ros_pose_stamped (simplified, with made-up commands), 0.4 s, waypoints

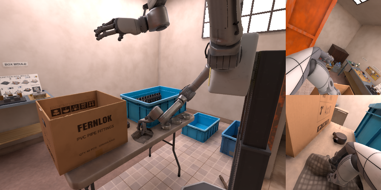R 584 44 21, 9 24 -97, 93 -36 0, 15, tips 15 30 134, 26 61 136, 7 62 136, -11 43 71. L 538 379 706, 92 -14 -37, -19 -98 -8, 104, tips 9 10 133, 25 -112 135, 7 -113 135, -11 -113 131. Base. Camera 60 908 612, 48 -84 -26, -87 -50 -1
right_pose: {position: {x: 0.5836, y: 0.0439, z: 0.0213}, orientation: {x: -0.817, y: -0.561, z: -0.107, w: 0.073}}
right_gripper: {position: 0.0150}
right_thumb: {thumb_x: 0.0152, thumb_y: 0.0303, thumb_z: 0.1340}
right_index: {index_x: 0.0258, index_y: 0.0608, index_z: 0.1359}
right_middle: {middle_x: 0.0067, middle_y: 0.0622, middle_z: 0.1355}
right_ring: {ring_x: -0.0111, ring_y: 0.0432, ring_z: 0.0710}
left_pose: {position: {x: 0.5377, y: 0.3789, z: 0.7056}, orientation: {x: 0.822, y: -0.101, z: 0.560, w: 0.017}}
left_gripper: {position: 0.1037}
left_thumb: {thumb_x: 0.0088, thumb_y: 0.0099, thumb_z: 0.1331}
left_index: {index_x: 0.0249, index_y: -0.1125, index_z: 0.1348}
left_middle: {middle_x: 0.0065, middle_y: -0.1125, middle_z: 0.1353}
left_ring: {ring_x: -0.0113, ring_y: -0.1131, ring_z: 0.1313}
base: {forward: 0.0000, left: 0.0000, turn_left: 0.000}

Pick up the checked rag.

right_pose: {position: {x: 0.5836, y: 0.0439, z: 0.0193}, orientation: {x: -0.818, y: -0.561, z: -0.104, w: 0.075}}
right_gripper: {position: 0.0000}
right_thumb: {thumb_x: 0.0165, thumb_y: 0.0406, thumb_z: 0.1349}
right_index: {index_x: 0.0260, index_y: 0.0505, index_z: 0.1352}
right_middle: {middle_x: 0.0067, middle_y: 0.0534, middle_z: 0.1357}
right_ring: {ring_x: -0.0112, ring_y: 0.0432, ring_z: 0.0711}
left_pose: {position: {x: 0.5374, y: 0.3780, z: 0.7060}, orientation: {x: 0.822, y: -0.101, z: 0.559, w: 0.017}}
base: {forward: -0.0002, left: 0.0000, turn_left: -0.001}
